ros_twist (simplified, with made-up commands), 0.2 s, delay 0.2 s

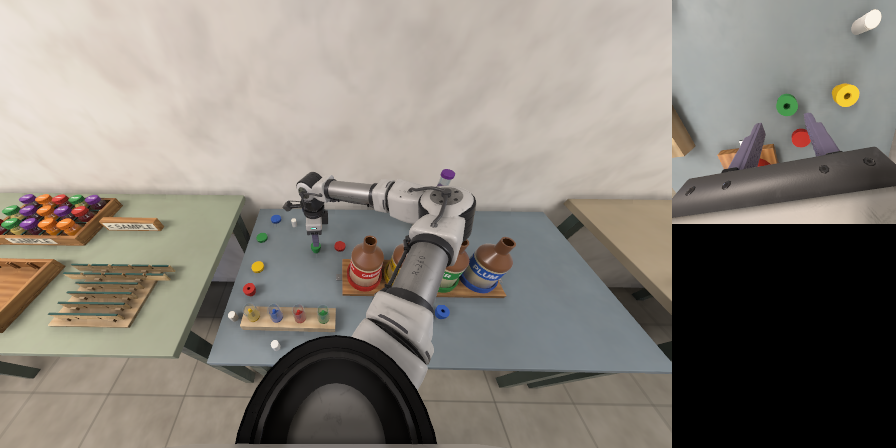R 752 71 839, -1 0 -100, 100 5 -1, 55. Base. Head 0 48. Camera 249 0 1463, 67 0 -74, 0 -100 0

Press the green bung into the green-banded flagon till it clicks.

twist: {linear: {x: 0.001, y: 0.002, z: -0.012}, angular: {x: 0.00, y: 0.00, z: 0.00}}
gripper: {position: 0.055}
cmd_vel: {linear: {x: 0.000, y: 0.000}, angular: {z: 0.00}}
head: {pan: 0.00, tilt: 0.00}
